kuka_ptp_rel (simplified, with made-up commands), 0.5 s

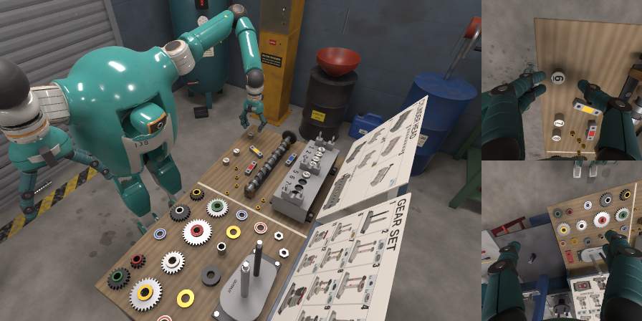R joints 125 85 -84 96 -62 107 131, 417 -319 1205, 0 1 -100, 0 100 1, 126, tips 0 -75 146, 12 74 147, -12 74 147. L joints 103 114 -119 133 -95 60 48, 268 420 882, 0 0 -100, 98 20 0, 49, tips 0 34 145, 12 -32 147, -12 -32 147. Torso joints 471. Base. Camera 901 -341 1629, -49 53 -70, 73 69 1

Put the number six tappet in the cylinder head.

R: PTP_REL {A1 0.03, A2 0.06, A3 0.02, A4 0.11, A5 0.03, A6 0.01, A7 0.07}
L: PTP_REL {A1 -0.49, A2 -0.18, A3 -0.32, A4 0.04, A5 -0.54, A6 -0.70, A7 -0.29}
L: GRIP(49.3)
